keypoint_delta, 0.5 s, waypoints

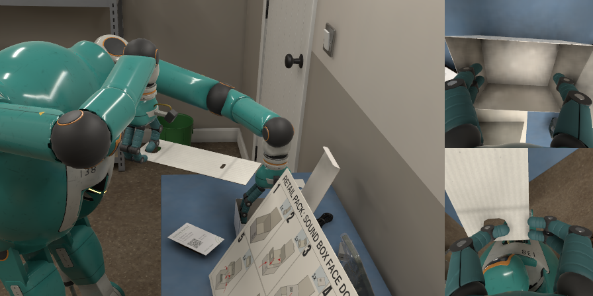R -152 573 1066, 0 100 1, -40 1 -92, 27, tips 0 -23 130, 12 21 131, -12 21 131. L 152 771 1140, -1 100 -1, 100 1 10, 120, tips 0 69 146, 12 -68 146, -12 -68 146. Base. Camera 834, 2 46 89, 100 -4 0

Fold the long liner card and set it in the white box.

R500500500494500487506500513t500511494i500492497m500491496 L500515500507500500494501499t500507499i500495500m500495500 B500500500
